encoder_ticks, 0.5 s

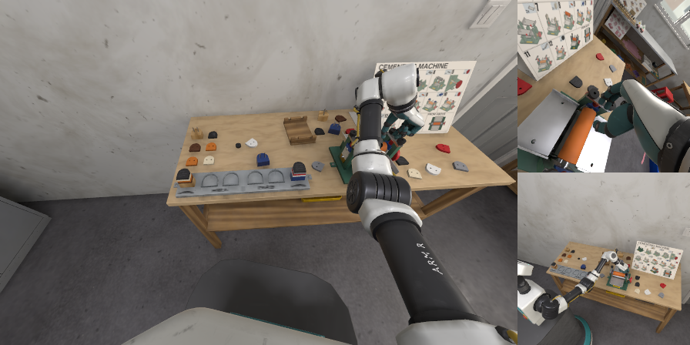R joints 66 2 49 -34 -97 64, 661 -349 162, 0 0 -100, 27 -96 0, 32, tips 15 21 125, 24 70 125, 6 66 123, -10 40 66, -22 39 59. Torso joints 288. Base. Camera 108 14 578, 59 13 -80, 19 -98 -2
2802,2072,2608,1656,948,2779,32,15,21,125,24,70,125,6,66,123,-10,40,66,-22,39,59,288,0,0,2048

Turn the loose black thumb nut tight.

2740,2104,2732,1680,907,2733,40,15,21,125,24,72,125,8,79,127,-10,40,66,-21,39,59,288,0,0,2047
